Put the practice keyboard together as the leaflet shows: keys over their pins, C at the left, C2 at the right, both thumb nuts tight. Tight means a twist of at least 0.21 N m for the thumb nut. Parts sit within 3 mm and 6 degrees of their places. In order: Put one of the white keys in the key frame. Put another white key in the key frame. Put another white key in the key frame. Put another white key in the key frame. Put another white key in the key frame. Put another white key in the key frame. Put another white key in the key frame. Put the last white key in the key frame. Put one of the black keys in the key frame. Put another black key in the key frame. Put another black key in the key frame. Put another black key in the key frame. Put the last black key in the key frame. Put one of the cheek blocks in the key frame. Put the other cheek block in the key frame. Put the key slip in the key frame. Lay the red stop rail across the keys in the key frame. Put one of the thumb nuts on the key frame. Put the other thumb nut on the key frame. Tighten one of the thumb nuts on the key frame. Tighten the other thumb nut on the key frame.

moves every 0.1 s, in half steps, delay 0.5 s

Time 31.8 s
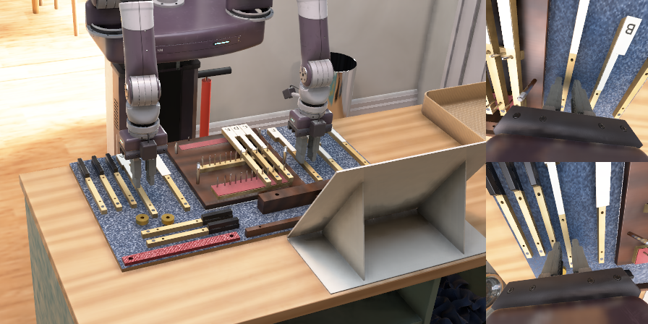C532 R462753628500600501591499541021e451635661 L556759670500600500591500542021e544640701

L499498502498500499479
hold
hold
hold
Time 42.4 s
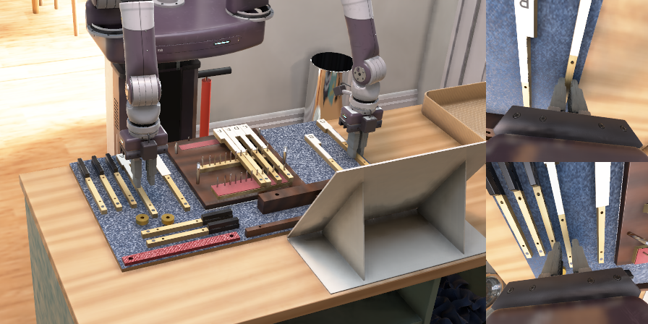C532 R462753628500600501591499541021e451636661 L589760685499600500591501541011e564643712

Re500502500 L413470459e447472475
L403490456
L400500454
L399502456
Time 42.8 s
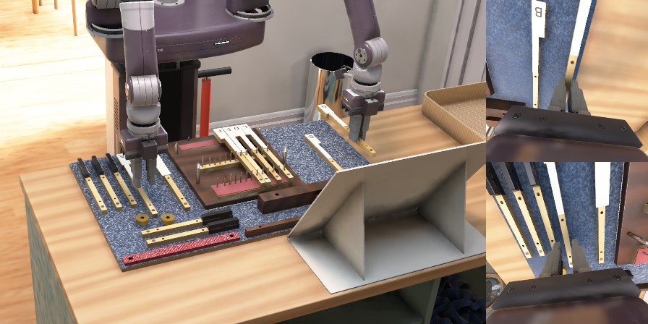C532 R462753628500600501591499541021e451636661 L585743683500600499591500541011e558630716

L399498456
L397498455
L397500455
L399500456
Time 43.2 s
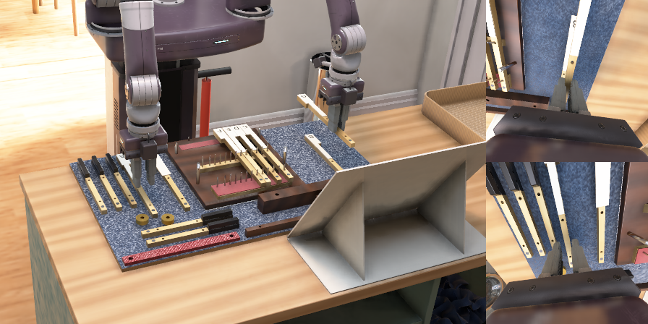C532 R462753628500600501591499541021e451636661 L565739673500600500591500541011e546626710

L400500454
L402502455
L404506458
L412512461
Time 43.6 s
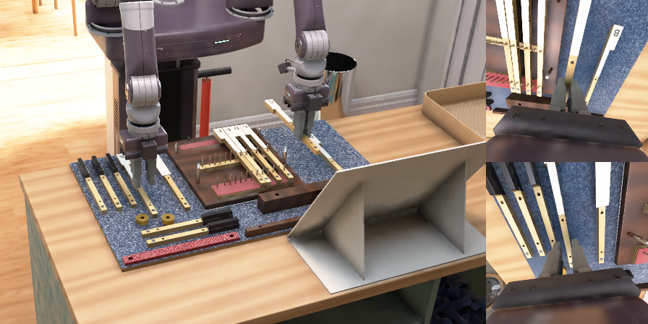C532 R462753628500600501591499541021e451636661 L544739663500600500591500541011e533627704

L443524475
L474532490
L491522500
L499506502
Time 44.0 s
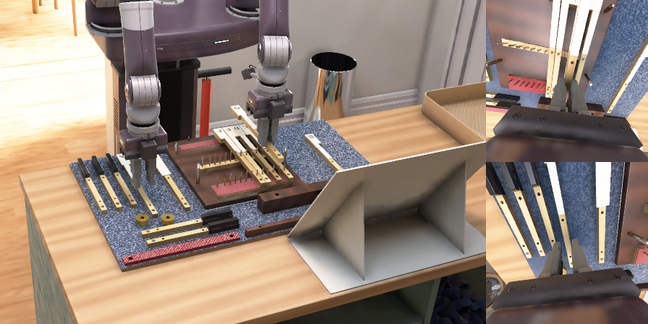C532 R462753628500600501591499541021e451636661 L525740654500600500591500541011e521630699

hold
hold
hold
hold
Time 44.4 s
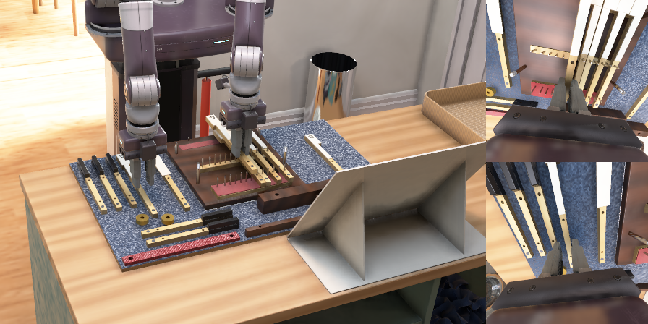C532 R461753628500600501591499541021e451636661 L515745650500600500591500541011e516636696

hold
hold
hold
hold
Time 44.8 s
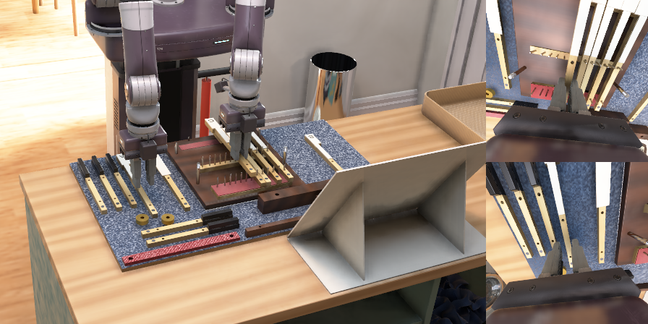C532 R461753628500600501591499541021e451636661 L515746650499600500591501541011e516636696

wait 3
L502498501
L502502501
L501506503
L501508503
L501508503
L501510503
L501510503
L501510503
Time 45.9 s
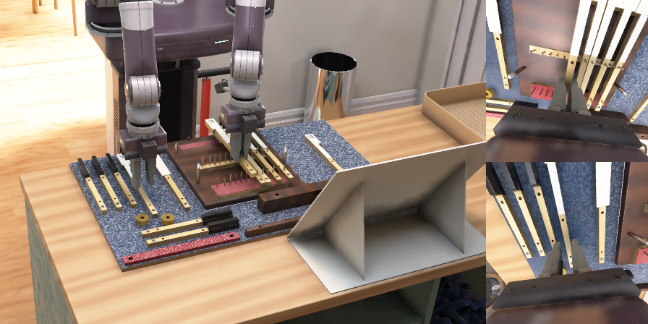C532 R462753628500600501591499541021e451636661 L515747650499600500591501541011e516637696

L501508503
L501508503
L501510503
L501510503
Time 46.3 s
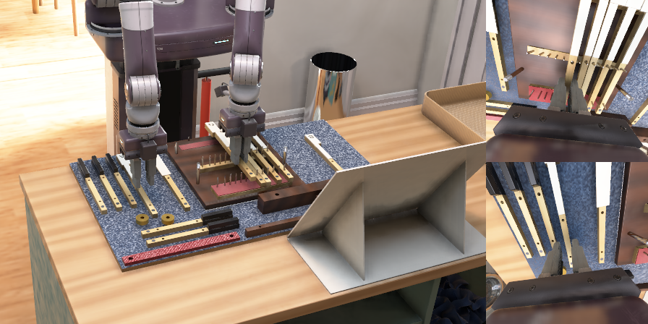C532 R462753628500600501591499541021e451636661 L515749650499600500591501541011e516638695

L501508503
L501510503
L501508503
L501504503
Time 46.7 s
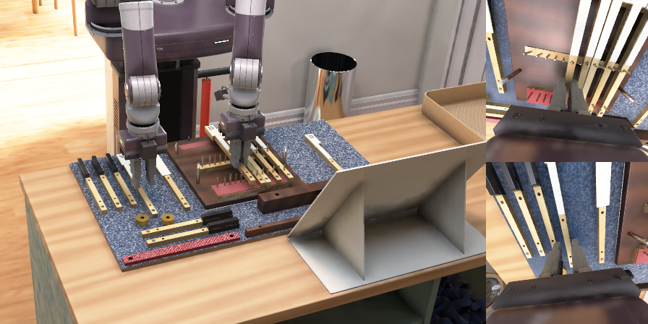C532 R462753628500600501591499541021e451636661 L515752650499600500591501541011e516640694

hold
hold
R501512503
R502524501499502502500
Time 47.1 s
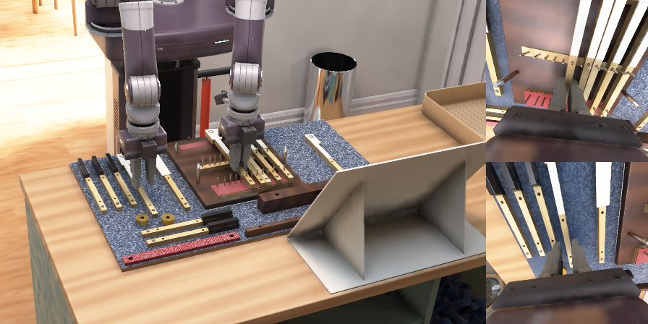C532 R462753628500600501591499541021e451636661 L515754650499600500591501541011e516642693

R502530501
R501528503
R501522503
R501514503
hold
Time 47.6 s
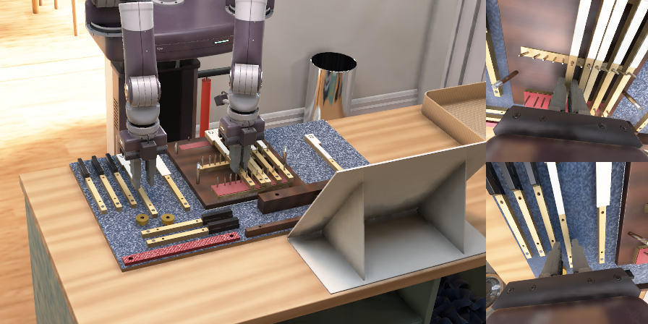C532 R461755628500600501591499541021e452638660 L515754650499600500591501541011e516642693

R501500503
R501498503500500500479 L501498503500500500510
L501498503500500500507
R499498502
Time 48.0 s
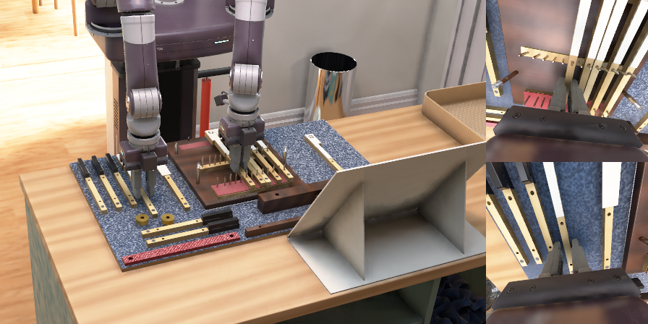C532 R462761628500600501592500540021e452642659 L515754650499600500591501541011e516642693

hold
hold
R501498503
hold
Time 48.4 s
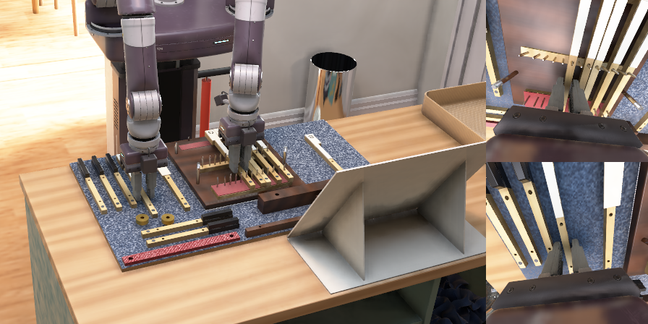C532 R462762628500600501592500540011e453642659 L515754650499600500591501541021e516642693

hold
R501480503 L499482502
R501456503 L503462504
R503430504 L515444506
R508414507 L531434510
R529416514 L560452515
R554432526 L585478520
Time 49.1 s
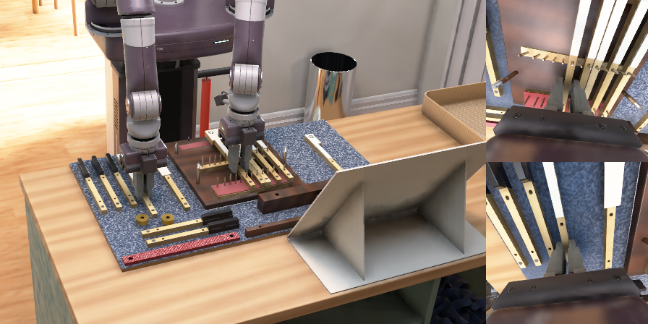C532 R462761628500600501592500540011e452641659 L515754650499600500591501541018e516641694

R577460534 L600494521
R591484539 L602500522501500498503
R596496542 L599500523
R595500543 L598500525
